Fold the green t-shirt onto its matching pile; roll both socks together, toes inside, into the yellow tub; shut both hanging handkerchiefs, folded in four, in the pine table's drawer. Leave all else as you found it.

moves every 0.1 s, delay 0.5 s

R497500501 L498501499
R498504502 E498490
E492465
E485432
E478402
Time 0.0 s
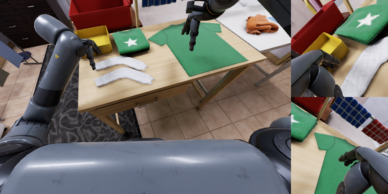C561 R550565366502600503499497600096t517487622i529606624m506607625r482607621e609544288 L433588364499600502503502400096t517513622i529394623m506393625r482393621e389595274 E499561

E474387
E475391
E480413
E488447
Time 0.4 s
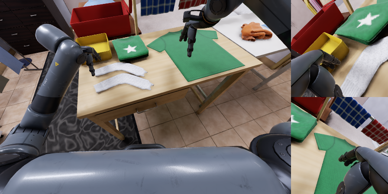C556 R547567365501600503497497600096t517487622i529606623m506607625r482607621e608545288 L430589361499600501505501400096t517513622i529394623m506393625r482393621e388595270 E498556

hold
hold
hold
hold
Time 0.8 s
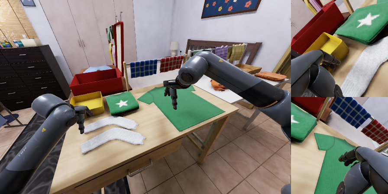C530 R533574364501600503487497599096t517487622i529606623m506607625r482607621e602552293 L418597347498600501516501401096t517513622i529394623m506393625r482393621e385603253 E492530

hold
hold
E498501
E482506
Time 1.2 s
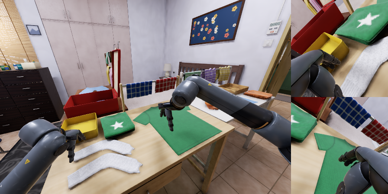C522 R529576364501600503484497599096t517487622i529606623m506607625r482607621e600555295 L414599344498600501519502402096t517513622i529394623m506393625r482393621e385605248 E490522

E453516
E419527
E389537
E369543
E361546
E367544
E385538
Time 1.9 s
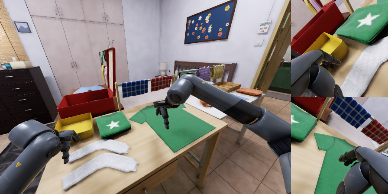C524 R520576365501600503477497597096t517487622i529606623m506607625r482607621e595554302 L406599338498600501525501403096t517513622i529394623m506393625r482393621e384605240 E486523

E415529
E450517
hold
hold
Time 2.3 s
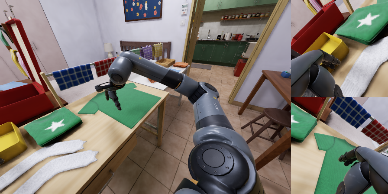C535 R450572358499600503431497573096t517487622i529606624m506607625r482607621e546551341 L365595277498600500571501429096t517513622i529394623m506393625r482393621e395601181 E456533

hold
hold
hold
hold
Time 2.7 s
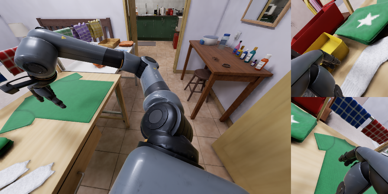C543 R403570327498600502408497538096t517487622i529606623m506607625r482607621e498548351 L359593218498600499593502464096t517513622i529394623m506393625r482393621e425599143 E432541

R498501498 L499502499
R498497498e524494504 L499498499e486491513
R498490498e524487504 L499491499e486483513
R498483498e524480504 L499483499e486477514
R498479498e524477504 L499478498e484473514
R498476498e524476504 L499476498e483472515
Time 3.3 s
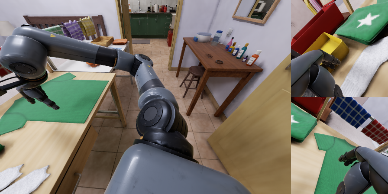C544 R400570324498600502407497535096t517487622i529606623m506607625r482607621e494548351 L360593214498600499594501467096t517513622i529394623m506393625r482393621e428599141 E430542

R497477498e524477504 L499478499e484473515
R497479498e525477504 L499480500e485473515
R498481498e526477504 L499482499e485473514
R498482498e526478504 L499483499e485474514
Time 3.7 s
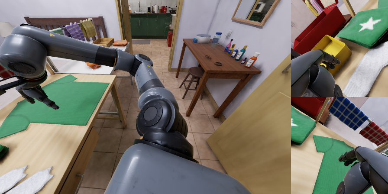C544 R400569324498600502407497535096t517487622i529606623m506607625r482607621e494549351 L359592214498600499594502467096t517513622i529394623m506393625r482393621e428600141 E430542

R498482498e526479504 L500483499e485475514
R497483498e526479505 L499483499e485475515
R497486498e527480505 L499486499e487476514
R498493498e528484505 L499493499e488481513
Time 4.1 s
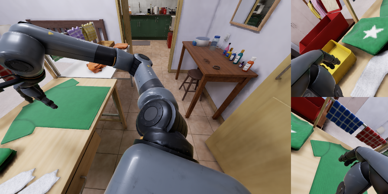C544 R400568323498600502407497535096t517487622i529606623m506607625r482607621e493549350 L359591214498600499594502467096t517513622i529394623m506393625r482393621e427599141 E430542

R498499498
hold
hold
hold
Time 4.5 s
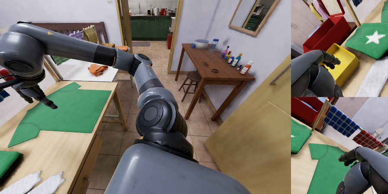C544 R400568323498600502407497535096t517487622i529606623m506607625r482607621e493549350 L359591214498600499594502467096t517513622i529394623m506393625r482393621e427599140 E430542

hold
E505500
E523501
E550503
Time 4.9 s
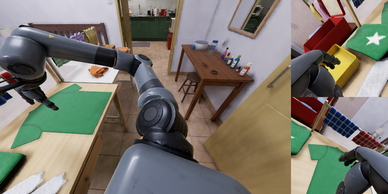C544 R400570323498600502407497535096t517487622i529606623m506607625r482607621e493548350 L359593213498600499594501467096t517513622i529394623m506393625r482393621e428598140 E430542

E581505
L499502499 E610507
E634508
E649509
E656509
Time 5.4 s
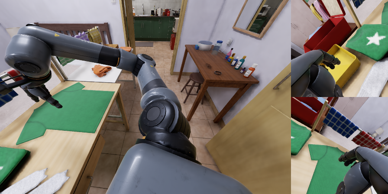C544 R405570328498600503408497540096t517487622i529606623m506607625r482607621e499548350 L358593221498600499593502462096t517513622i529394623m506393625r482393621e423598144 E433542

E654509
E643508
E624507
E597506
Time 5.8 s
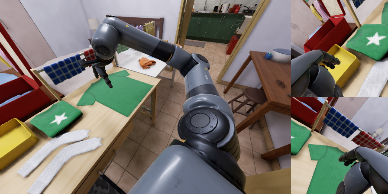C545 R449569359499600503431497573096t517487622i529606623m506607625r482607621e545548342 L365592278498600500570502429096t517513622i529394623m506393625r482393621e394598182 E456544

E564504
hold
hold
hold
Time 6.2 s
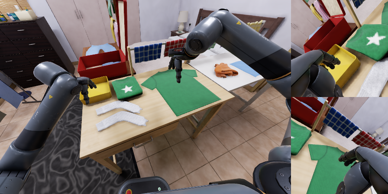C546 R548569362501600503499497600096t517487622i529606623m506607625r482607621e607547285 L431592360499600502504502400096t517513622i529394623m506393625r482393621e388598269 E499546

hold
hold
hold
hold
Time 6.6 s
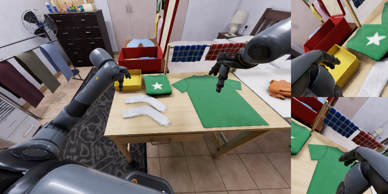C547 R582569345502600502526497596096t517487622i529606623m506607625r482607621e617547254 L469592375499600502476502403096t517513622i529394623m506393625r482393621e402598300 E515547

B500500498
B500500493
B500500484
B500500475
R499502501 B500500467
L501502501 B500500461
R499502502 B500500454
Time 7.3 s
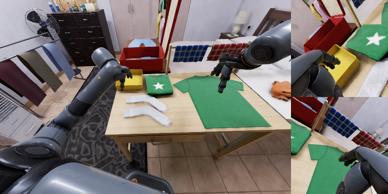C547 R583569344502600502527497596096t517487622i529606623m506607625r482607621e617547253 L470592375499600502475502403096t517513622i529394623m506393625r482393621e402598300 E515547

R499503502 B500500448
B500500442
B500500436
B500500431
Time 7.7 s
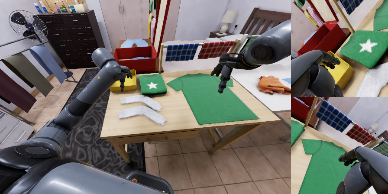C547 R583569344502600502527497596096t517487622i529606623m506607625r482607621e617547255 L470592375499600502475502403096t517513622i529394623m506393625r482393621e401598299 E515547

B500500427
R498502501 B500500423
L500502500 B500500420
B500500418
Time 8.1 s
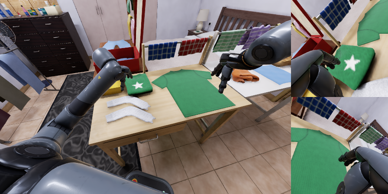C547 R583569344502600502527497596096t517487622i529606623m506607625r482607621e617547256 L470592375499600502475502403096t517513622i529394623m506393625r482393621e401598298 E515547

B500500418
L499503501 B500500417
B500500418
R516502497 B500500419
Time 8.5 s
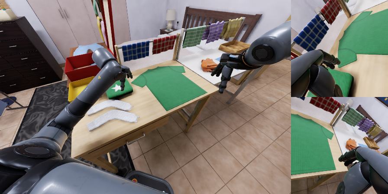C547 R583569343502600502527497596096t517487622i529606623m506607625r482607621e617547256 L470592375499600502475501403096t517513622i529394623m506393625r482393621e400598298 E515547

R523505494500501502500 B501500419
B502500413
B500500421
B499500432
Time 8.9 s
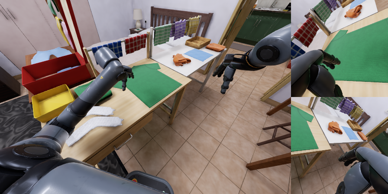C547 R589567342504600502527497596096t517487622i529606623m506607625r482607621e629546251 L477593373501600501475501403096t517513622i529394623m506393625r482393621e413596297 E515547

B499499439
L498498495 B499499443
B499499448
B500499455
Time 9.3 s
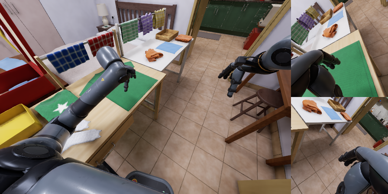C549 R589571334501600500527500596096t517487622i529606623m506607625r482607621e623544231 L477593365498600500475499403096t517513622i529394623m506393625r482393621e407596286 E515547

B501499462
R490497503 L490503502 B500499471
B500499479
L498501499 B500499486
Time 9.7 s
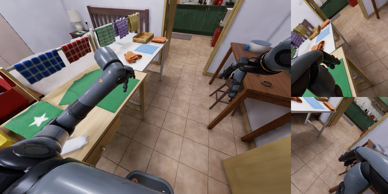C548 R590568335503600503527497596096t517487622i529606623m506607625r482607621e626543237 L478590367499600503475502403096t517513622i529394623m506393625r482393621e409597294 E515547

R503501497 L502499496
B503499498
B510499500
B518499501
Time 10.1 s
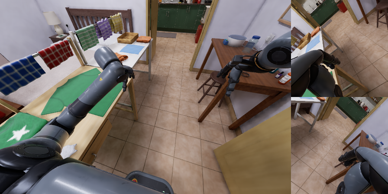C548 R588568337503600501527498596096t517487622i529606623m506607625r482607621e625545238 L476592368499600501475501403096t517513622i529394623m506393625r482393621e409597294 E515547

B527499504
R497502505 L496506506 B535499506
B542500508
B549500508
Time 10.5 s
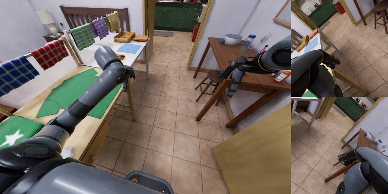C548 R590568335503600502527498596096t517487622i529606623m506607625r482607621e627544233 L478591366499600502475502403096t517513622i529394623m506393625r482393621e411597293 E515547

B554500509
R497501502 B559501507
B563501507
B566501505
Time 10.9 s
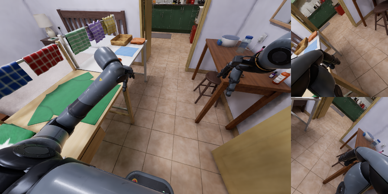C548 R588569338502600502528497596096t517487622i529606623m506607625r482607621e623545237 L475591369499600502475502403096t517513622i529394623m506393625r482393621e407597294 E515547

B567501503
B567501502
B567501502
B566501502
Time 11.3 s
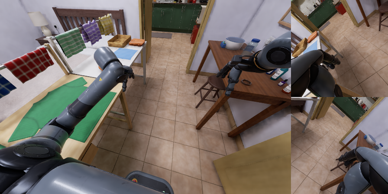C548 R589569336503600501527498596096t517487622i529606623m506607625r482607621e626544231 L476593367500600501475500403096t517513622i529394623m506393625r482393621e411597289 E515547

B564501501
B560501500
B555501499
B549501499
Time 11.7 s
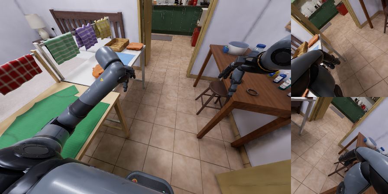C547 R591567338503600502527497596096t517487622i529606623m506607625r482607621e627543237 L478590370499600503475502403096t517513622i529394623m506393625r482393621e412596297 E515547

B542501498
B535501498
B528501498
B520501498
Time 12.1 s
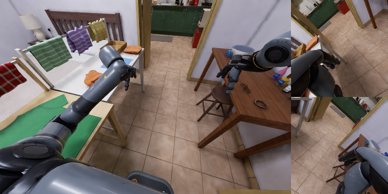C548 R592569341502600500528499596096t517487622i529606623m506607625r482607621e627545238 L479592372499600500475500403096t517513622i529394623m506393625r482393621e414595297 E515547

B511501497
B503501499
B500501505
B501501514
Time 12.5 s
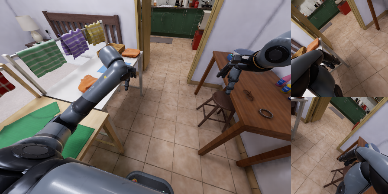C547 R592569341502600501528498596096t517487622i529606623m506607625r482607621e628545241 L479592372499600501475501403096t517513622i529394623m506393625r482393621e415595300 E515547

B503501524
R498501502 L498501501 B504501532
B505501539
B506501545
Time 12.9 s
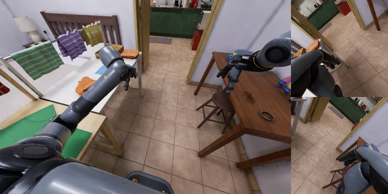C547 R592568342502600501528498596096t517487622i529606623m506607625r482607621e629545244 L479591373499600501475501403096t517513622i529394623m506393625r482393621e415595302 E515547

R500499500 B507501551
R500500501500499500500 B507501556
R499500501 L499500501 B508501561
B509501566
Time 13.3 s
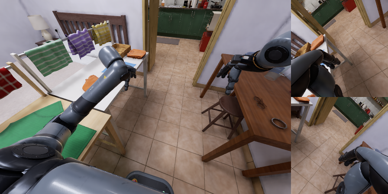C547 R592568342502600502528498596096t517487622i529606623m506607625r482607621e628545244 L479591373499600501475501403096t517513622i529394623m506393625r482393621e415595302 E515547

B510501571
B510502575
L499500500 B510502578
R499500500 B510502579
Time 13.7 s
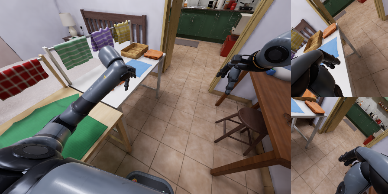C547 R592568342502600502527498596096t517487622i529606623m506607625r482607621e629546240 L479591373499600501475501403096t517513622i529394623m506393625r482393621e417595303 E515547

B510502579
B510502580
B510502580
B510502579
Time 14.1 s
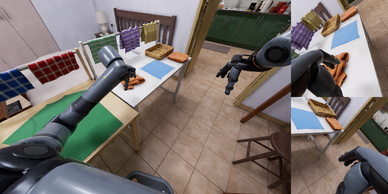C547 R591568342502600502527498596096t517487622i529606623m506607625r482607621e629546239 L479591373499600501475501403096t517513622i529394623m506393625r482393621e417595304 E515547

B510502577
B510502574
B509502571
B508502567
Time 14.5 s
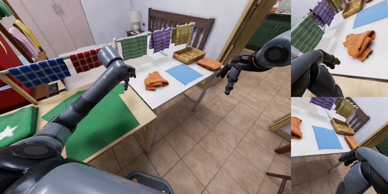C547 R591568342502600502527498596096t517487622i529606623m506607625r482607621e629546239 L479591373499600501475501403096t517513622i529394623m506393625r482393621e417595304 E515547

B508502562
B507502557
L501500500 B506502551
B505502545
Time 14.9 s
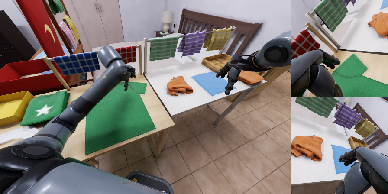C547 R591568342502600501527498596096t517487622i529606623m506607625r482607621e629546240 L479591373499600501475501403096t517513622i529394623m506393625r482393621e417595303 E515547

R501499499 B504502539
B503502531
R501500499 B502502524
L501500499 B501502516
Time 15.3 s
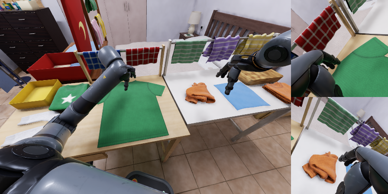C547 R591568342502600501527498596096t517487622i529606623m506607625r482607621e629546241 L479591373500600501475501403096t517513622i529394623m506393625r482393621e417595303 E515547

R501500498 L502500499 B500502509
hold
hold
hold
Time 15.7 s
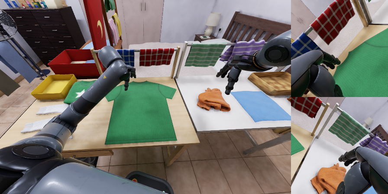C547 R592568342502600501527498596096t517487622i529606623m506607625r482607621e629546243 L479591373500600501475501403096t517513622i529394623m506393625r482393621e416595302 E515547

R500500501500501500500
hold
hold
hold
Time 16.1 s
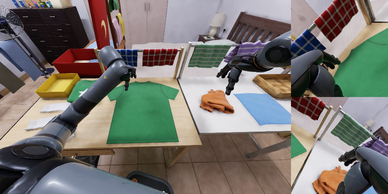C547 R592568341502600502527498596096t517487622i529606623m506607625r482607621e629545243 L479591373499600501475501403096t517513622i529394623m506393625r482393621e415595302 E515547

R496503497500497500500t500501500i500499500m500499500r500499500 L506502501500501500500t500499500i500501500m500501500r500501500 B500500500
R492507495500495500500t500504501i500498501r500496500 L512504502500502500500t500496501i500502501r500505500
R490510493500494500500t500516504i499491503m500494501 L516505503500503500500t500484504i499509503m500506501
R488512492500494501500t500504501i500495501m500497500r500498500 L518505503500503500500t500496501i500505501m500503500r500502500
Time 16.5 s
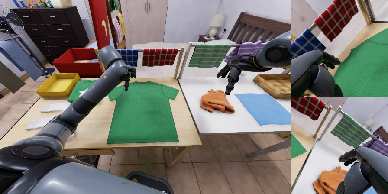C547 R592568342502600502528498596096t517487622i529606623m506607625r482607621e629546244 L479592373499600501475501403096t517513622i529394623m506393625r482393621e415595302 E515547

R486513490500494501500m500496500r500497500 L520506503500503500500m500504500r500502500
R484514490499494500500t500501500i500501500m500501500r500495500 L522508503500503500500t500499500i500499500m500499500r500504500
R483515489499494500500t500515501i500494501m500497500 L525508504500503499500t500484501i500506501m500503500
R482517488500494501500t500503500i500496500m500496500r500497500 L526509505500503499500t500497500i500504500m500504500r500504500
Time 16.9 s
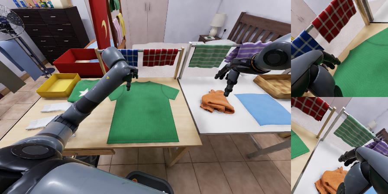C547 R590570340503600502523498597096t517490623i529604624m506606625r482604621e629546243 L483593373499600501473501404096t517510623i529396624m506394625r482396621e417596303 E515547

R481518488500494501500i500498499r500497500 L528509504500503500500i500502499r500503500
R480518487500494500500t500496499i500500499m500496500r500495500 L529509504500503500500t500504499i500500499m500504500r500505500
R479519487500494500500i500498499m500496499 L530510505500503500500i500502499m500504499
R479519486499494501500t500503500i500496500m500496500r500496500 L531511506t500497500i500504500m500504500r500505500
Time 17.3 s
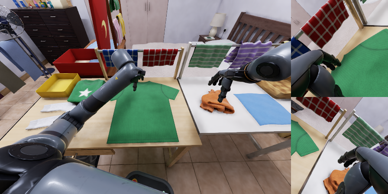C547 R583576336502600501513498599088t517496624i528600625m506603625r483599621e629547240 L492596375499600501469501405089t517504624i528400625m506397625r483400621e421596306 E515547

R478520486499494501500i500497500m500495500r500497500 L532511506501502499500i500503500m500505500
R478520486500494500500t500507500i500496500m500497500r500496500 L533511505501503499500t500494500i500503500m500502500r500504500
R478520485500494500500t500518500i499490500m500495500 L532510505500503500500t500500499m500502500r500502500
R478520485500494501500t500502500i500497500m500496500r500496500 L532510505500503500500t500497500i500505500m500505500r500504500
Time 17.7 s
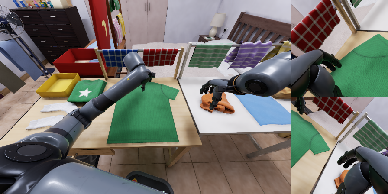C547 R575584331502600502504498600080t517499624i528595625m506597625r483595621e630549238 L504600377499600500464500407080t517500624i528405625m506403625r483405621e429596310 E515547

R478520486500494501500t500497499m500499500 L532510505500503499500t500497500
R478520486499494500500t500503499i500496500m500496500r500495500 L531511505500503499500t500495500i500505500m500505500r500505500
R479519486499494500500t500499500i500498500m500498500r500498500 L530510505501503500500m500504500
R480518487500494501500t500503500i500496500m500495500r500496500 L529509505501503500500t500496500i500503500m500502500r500504500
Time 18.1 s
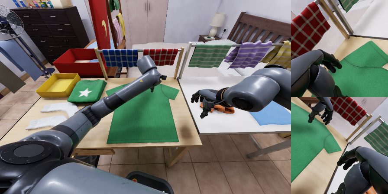C547 R565593325502600501495499600069t517505624i527590625m506592624r484590621e630551237 L519605379499600501461500408071t517496624i528409625m506407624r484410621e438595313 E515547

R481518488500494501500i500498500m500495500 L528509505500503499500t500484499i499509500m500505500
R481517488500494500500t500503500m500499500r500495500 L527509504500503499500t500497500i500504500r500504500
R483516489500494500500t501515498i499492499m500497499 L525509504501503500500t500499500i500502500m500505500
R484515489500494500500t500504500i500495500m500495500r500496500 L523507504501503500500t500497500i500504500r500504500
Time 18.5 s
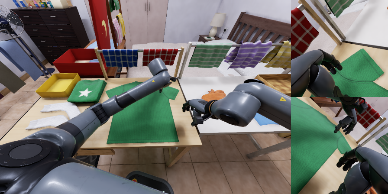C547 R555602319501600500486500599059t517510624i527584625m506588625r484586621e629556239 L533610382500600500457500410062t517492624i527415625m506413625r484415621e448593316 E515547

R485513490500494500500t500501500r500497500 L521506503500502499500t500499500i500502500r500502500
R487511491499494501500t499499500i500498500m500496500r500496500 L519506503500502499500t500497500i500502500m500502500r500504500
R489510493500494501500t500499500i500499500 L516506503500503500500t501487498i499508499m500506499
R491508494500494500500t500509499i500494499m500498500r500498500 L512504502500503500500t500499500i500502500m500504500r500503500
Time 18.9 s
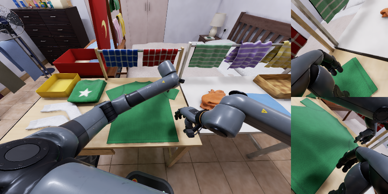C547 R547610313501600501477499597054t517512624i527582625m506584625r484581621e628561241 L545614384499600500452500412048t517484624i526421625m506418625r484419621e458591317 E515547

R495504496t500501500i500499500r500499500 L507502501t500492499i500505499m500503500
R498501499t500504500i500497500 Lt499506500i500497500
Rt500497500i500502500m500498500 Lt499504500
hold
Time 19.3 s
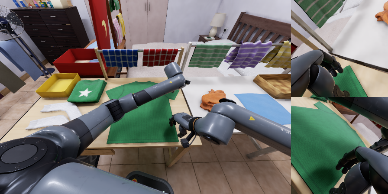C547 R541615310500600500469500595044t517517623i526577625m506579624r485578621e627566243 L553617385500600500450500414045t517483624i526423625m506421625r485422621e466588318 E515547

Rt500497500i500502500
R500501500 L500501500
R500503500 L500503499
R501506500 L500506499
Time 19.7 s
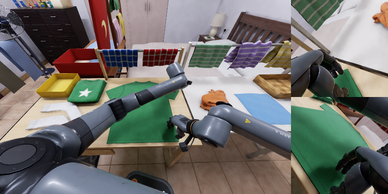C547 R539618308500600500464500593037t517521623i526573624m506577624r485576621e627567243 L557618386500600500447499415035t517478623i526427624m506425624r485425621e469587318 E515547

R501508499 L501508499
R501509499 L501509499
R500509499 L500509499e497501500
R500508500 L500508500
R500507500 L500506500
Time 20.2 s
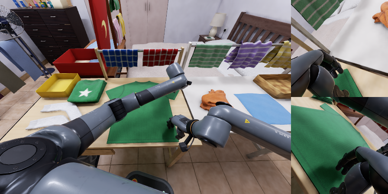C547 R539618308500600500464500593040t517519623i526575624m506575624r485576621e627568243 L557618386500600500447500415039t516481623i526425624m506425624r485425621e469587318 E515547

R500505500 L500505499
R500504500 L500504499
L500502500
R500502499 L500501500
